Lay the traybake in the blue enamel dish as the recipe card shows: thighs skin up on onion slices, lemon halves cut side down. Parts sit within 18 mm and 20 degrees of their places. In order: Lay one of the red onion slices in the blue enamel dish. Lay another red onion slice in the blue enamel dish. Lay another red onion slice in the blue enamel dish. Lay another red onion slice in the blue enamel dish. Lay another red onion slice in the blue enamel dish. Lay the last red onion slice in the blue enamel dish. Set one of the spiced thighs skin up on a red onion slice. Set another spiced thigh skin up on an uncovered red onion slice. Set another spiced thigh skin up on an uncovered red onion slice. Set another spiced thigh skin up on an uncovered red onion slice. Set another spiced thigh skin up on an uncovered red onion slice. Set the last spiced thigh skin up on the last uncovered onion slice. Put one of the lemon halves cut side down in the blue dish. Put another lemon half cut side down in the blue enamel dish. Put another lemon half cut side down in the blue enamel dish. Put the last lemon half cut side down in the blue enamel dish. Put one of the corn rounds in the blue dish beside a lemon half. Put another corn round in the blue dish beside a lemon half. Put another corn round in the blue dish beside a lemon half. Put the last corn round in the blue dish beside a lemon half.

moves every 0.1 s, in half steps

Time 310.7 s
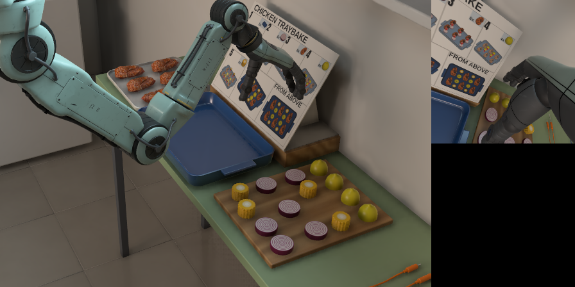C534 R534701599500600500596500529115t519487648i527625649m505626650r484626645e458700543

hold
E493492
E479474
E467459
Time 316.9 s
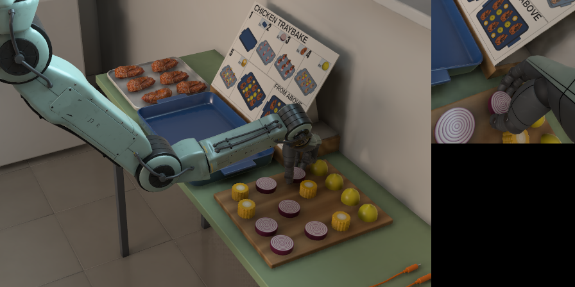C534 R554752587500600500545500590049t519523649i531589650m508591650r486550570e466703523

R459436523
R437444538500496500500
R423460548500496500500
R415478554500496503500
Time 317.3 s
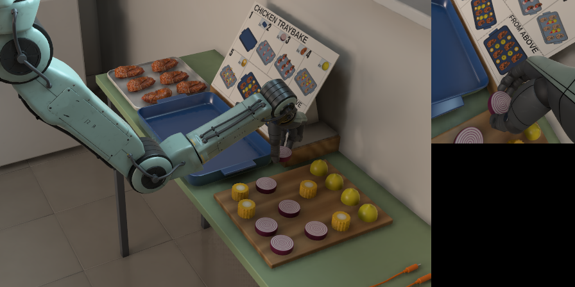C534 R541740594501600500542500591049t520522649i531589650m508591650r486551568e460707525

R414488556500496503500
R417494558499496502500r500501499
R419498562500494500500
R421500567500494500500
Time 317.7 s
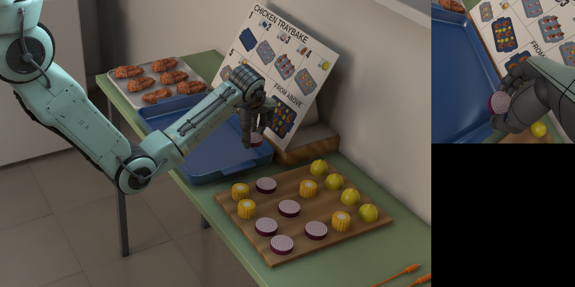C534 R523739607501600500539500592049t520523649i531589650m508591650r486551567e450710529

R425500570500496503500
R431498576502496501500
R436500579500494500500
R441500583500494500500
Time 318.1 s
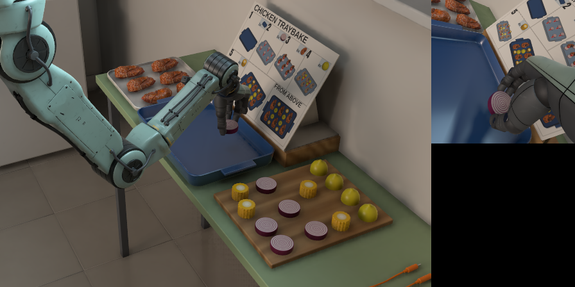C534 R507739624500600499536501593049t520522649i531589650m508591650r486552567e445710536

R447500588502494501500
R454500592502494501500
R461498593
R466502597503496500500
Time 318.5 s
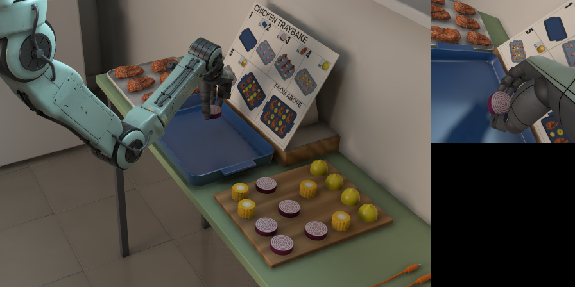C534 R496739644500600499532501595049t520522649i531589650m508591650r486552567e444705547

R470508598503494500500
R474514593501496498500
R480520585501496498500
R485526568
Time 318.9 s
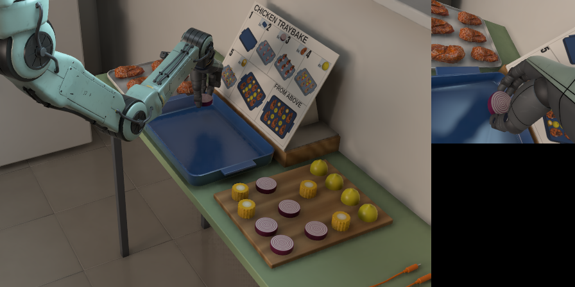C534 R490742665500600498529502596049t520522649i531589650m508591650r486552567e444695561

R491530545503498500500
R498524522
R500512506
hold
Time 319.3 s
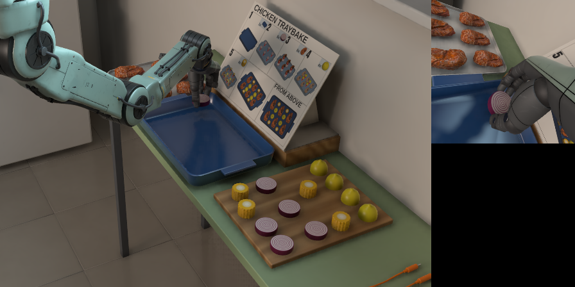C534 R489747671500600499528501596049t520522649i531589650m508591650r486552567e445690565

hold
hold
hold
R498524499
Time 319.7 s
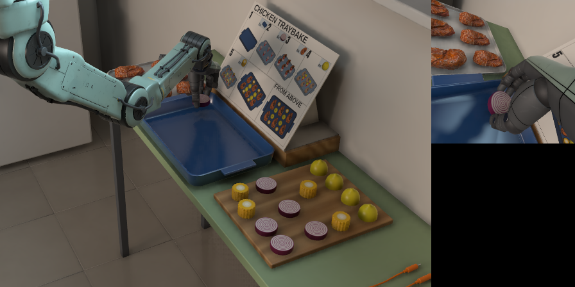C534 R489748671500600500528500596049t520522649i531589650m508591650r486552567e445691565

R497548497501498498500
R497552497
R500540497
R501522498
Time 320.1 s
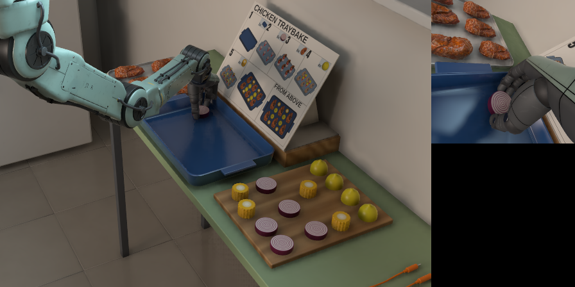C534 R489758671500600500527500596049t520522649i531589650m508591650r486552567e445691565

hold
hold
hold
R500502500t501509499i500496500m500495499
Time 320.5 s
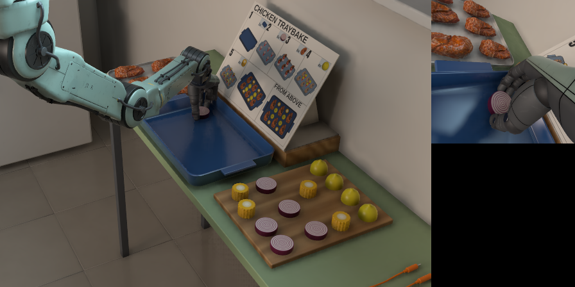C534 R489758671500600500527500596049t520522649i531589650m508591650r486552567e445691565

R500504500t500503500i500499500m500498500
Rt500499500i500501500m500501500
hold
Rt500499500i500501500m500501500
R500498500i500501500m500501500
R501476496t500497500i500503500m500503500
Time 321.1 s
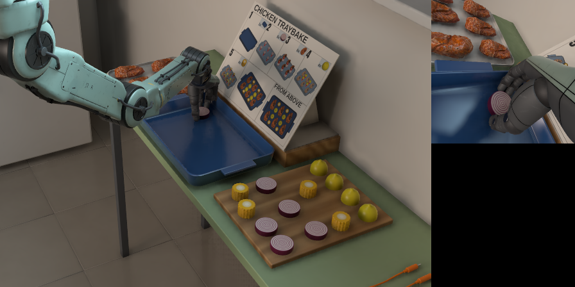C534 R489758671500600500527500596053t520520649i531591650m508593650r486552567e445691565

R505454488t500493500i500507500m500507500r500499504
R517444464t500494500m500505500r500498506
R527446439499500502500m500502500r500499506
R537458422r500499507
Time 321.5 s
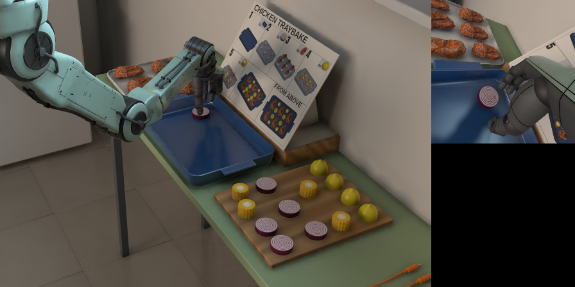C534 R493746661501600501527499596065t520514649i531598650m508598650r486550573e445697559

R542472413r500499506
R545486410r500499505
R546494408
R544498407
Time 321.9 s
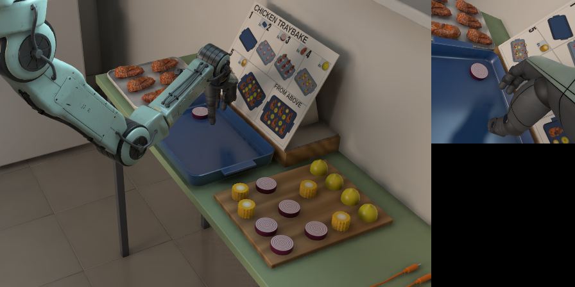C534 R503743641501600501527499596065t520514649i531598650m508598650r487549579e446704546

R546500405
R546502405
R546502405
R544502407
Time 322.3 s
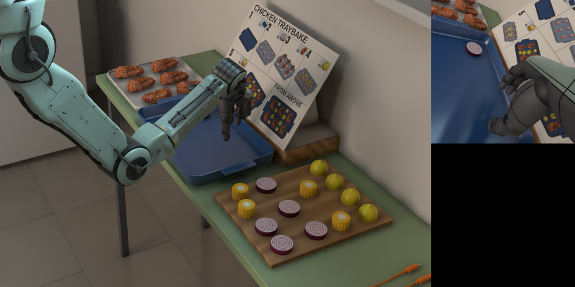C534 R512743621500600501527499596065t520514649i531598650m508598650r487549579e448709535

R544502407
R546502405
R547500406
R546500408
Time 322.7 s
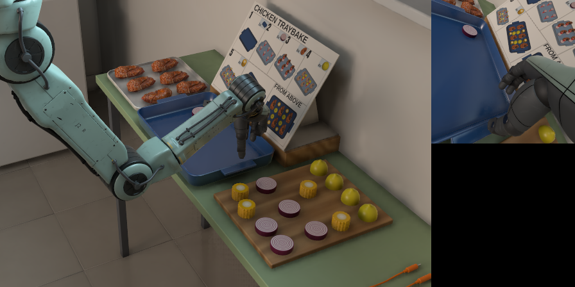C534 R522743600500600500527499596065t520514649i531598650m508598650r487549579e449712526

R543502408
R542504413
R537504422
R529506438
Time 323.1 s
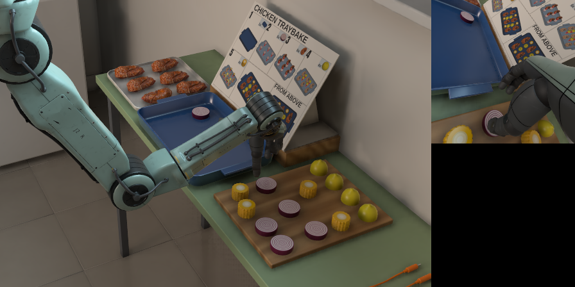C534 R531744581500600500527500596065t520514649i531598650m508598650r487549579e452713518

R522506456
R512504476
hold
R500500500
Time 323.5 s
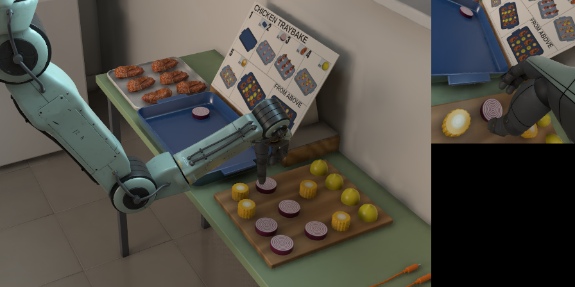C534 R533744577500600500527500596065t520514649i531598650m508598650r487549579e453712516

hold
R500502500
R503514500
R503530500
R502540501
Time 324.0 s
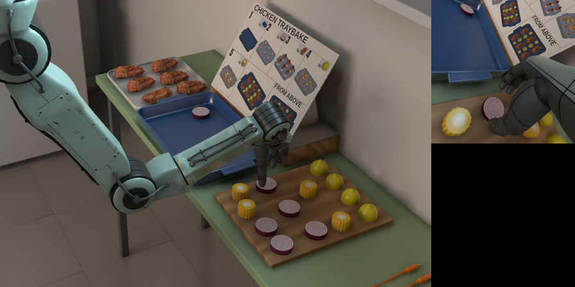C534 R533748577500600500527500596065t520514649i531598650m508598650r487549579e453713516

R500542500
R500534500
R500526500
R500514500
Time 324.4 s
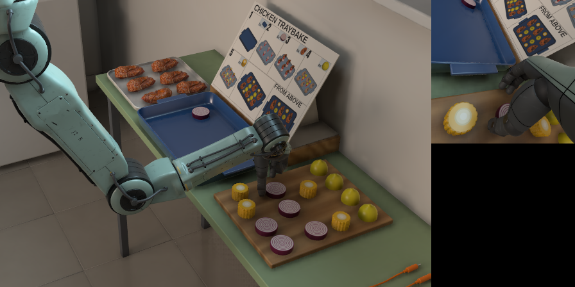C534 R533755577500600500527500596065t520514649i531598650m508598650r487549579e452713515

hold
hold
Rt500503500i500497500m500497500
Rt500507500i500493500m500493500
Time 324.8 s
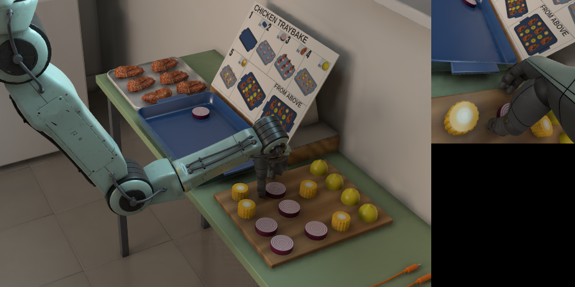C534 R533756577500600500527500596062t520515649i531596650m508597650r487549579e451714515

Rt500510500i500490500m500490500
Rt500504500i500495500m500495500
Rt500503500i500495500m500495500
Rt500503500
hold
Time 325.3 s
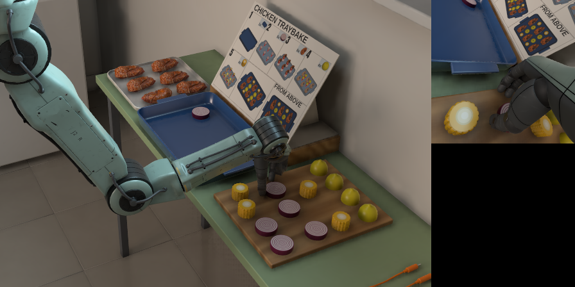C534 R533756577500600500527500596046t520523649i531588650m508588650r487549579e451713515

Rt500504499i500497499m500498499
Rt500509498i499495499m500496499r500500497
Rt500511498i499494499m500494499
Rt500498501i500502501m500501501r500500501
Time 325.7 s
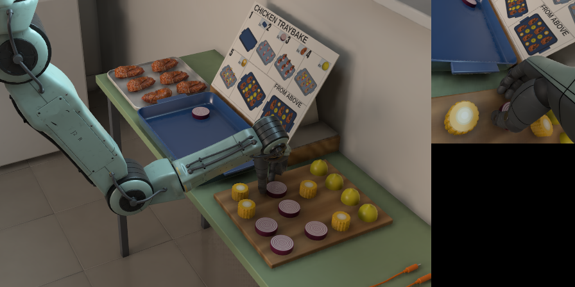C534 R533756577500600500527500596033t520531647i530583649m508583649r487549577e451714515

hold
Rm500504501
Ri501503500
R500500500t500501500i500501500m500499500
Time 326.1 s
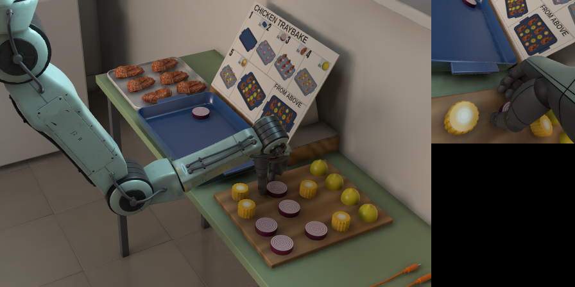C534 R533756577500600500527500596042t520526649i531587650m508586650r487549579e451713515

R500486500t500497500i500504500m500503500
R500464500t500493500i500506500m500507500
R509446495t500490500i500509500m500510500
R522438487t500491500i500508500m500509500
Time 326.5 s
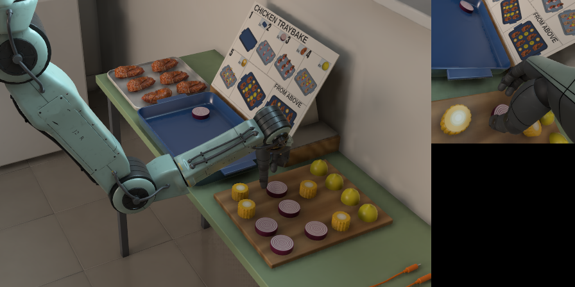C534 R535747576500600500527500596057t520518649i531594650m508594650r486549579e453713516

R528456482
R530488480
R520508485
hold
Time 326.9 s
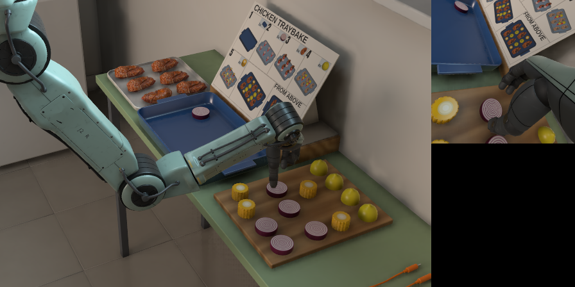C534 R540744573500600500527500596064t520515649i531598650m508598650r487549579e458710515

hold
hold
hold
R500516500
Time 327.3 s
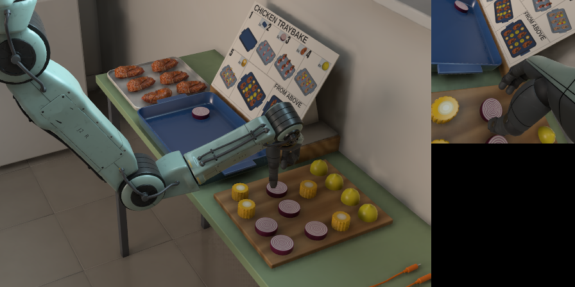C534 R540745573500600500527500596064t520515649i531598650m508598650r486549579e458710515

R500532500
R500540500
R500540500
R502534501
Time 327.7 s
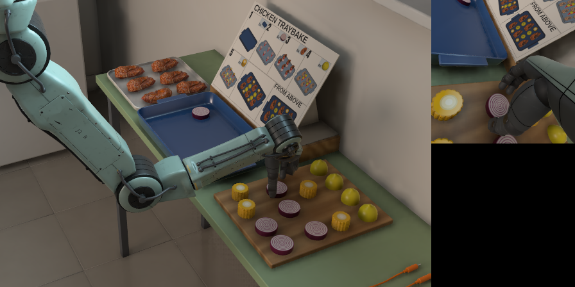C534 R540753573500600500527500596064t520515649i531598650m508598650r487549579e457711515

R500524500
R500514500
R500504500
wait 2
Rt500503500i500498500m500498500
Rt500507500i500495500m500495500
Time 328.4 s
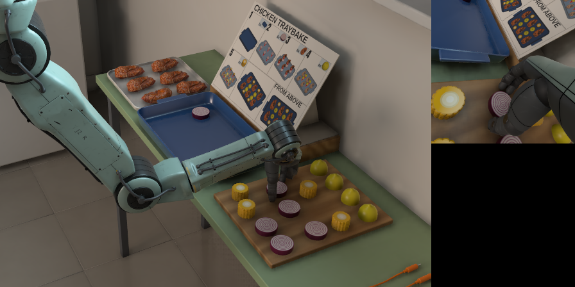C534 R540756573500600500527500596063t520515649i531597650m508598650r486549579e456711515

Rt500506500i500491500m500491500
Rt500505500i500495500m500495500
Rt500504500i500495500m500495500
Rt500502499i500499499m500499499
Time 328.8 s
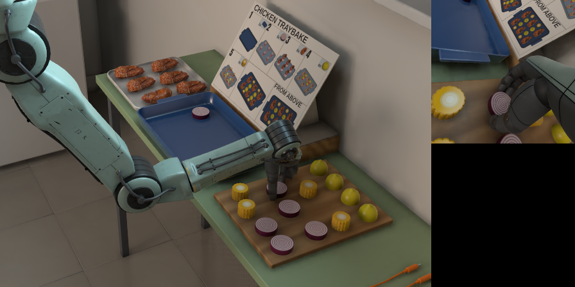C534 R540756573500600500527500596051t520520649i531590650m508591650r487549579e456711515

Rt500507499i500497499m500496499r500500498
Rt500512498i499495499m500494498r500500496
R499496502
R494476508t501513498i499494499m499493498r500500497
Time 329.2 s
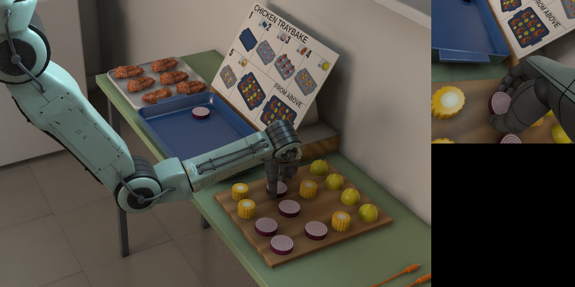C534 R540756573500600500527500596049t520522648i530588650m508591650r487549576e456711515

R483456517r500500497
R461454540r500500497
R439464564m500493499r500501497
R429476576r500501497
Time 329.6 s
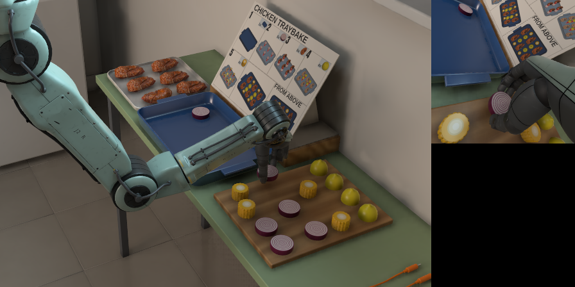C534 R532747582500600500527500596048t520522648i530588649m508591649r487549572e452713518

R427486577
R426494579t500512498r500501497
R426498579
R427500577
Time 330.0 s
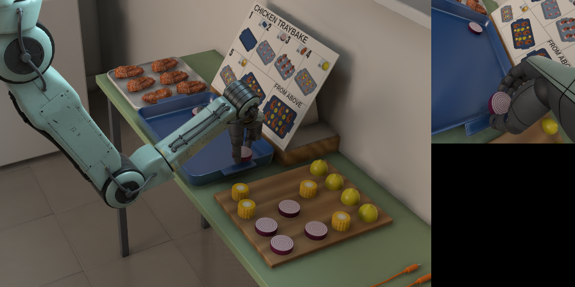C534 R515745599500600499527500596048t520522648i530588649m508591650r486551569e445715523

R426500579r500501498
R426500579
R426500579
R427500577
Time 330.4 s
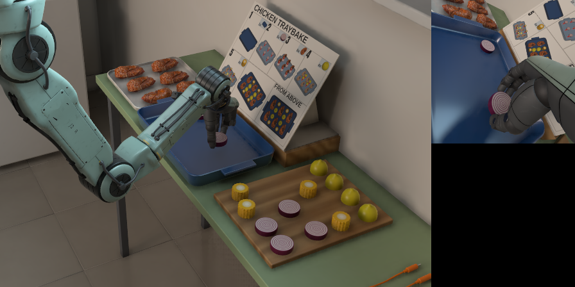C534 R499745617500600499527501596048t520522648i530588649m508591650r486552567e438715528

R427498577
R424498578
R426500579
R426502579
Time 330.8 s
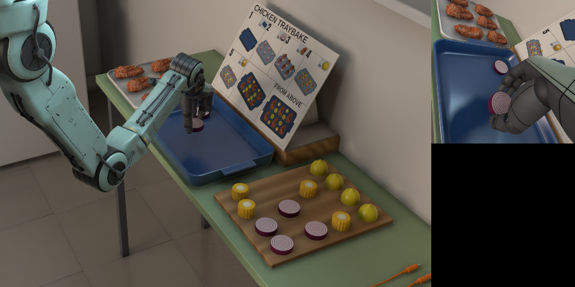C534 R482745634500600499527501596048t520522648i530588649m508591650r486552567e434714536

R427500577
R430502574
R436504567
R449506551
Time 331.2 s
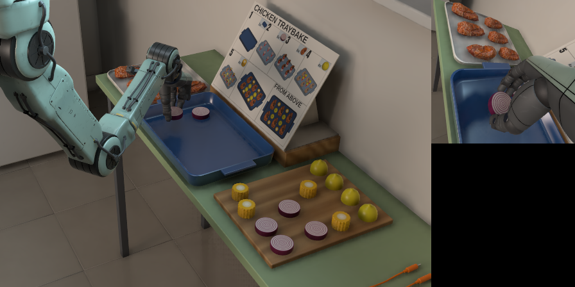C534 R467746651500600499527501596048t520522648i530588649m508591650r486552567e430711545

R464508537
R482506519
hold
hold
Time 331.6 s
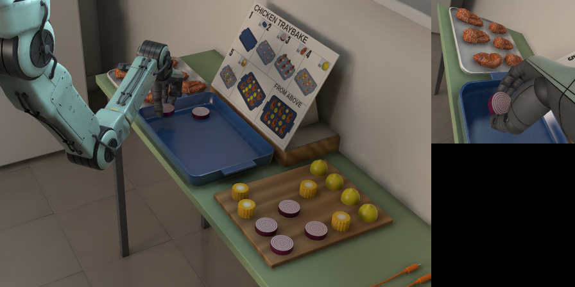C534 R462747656500600500527500596048t520522648i530588649m508591650r486552567e428710548

hold
R502524501
R503548503500502500500
R504552501
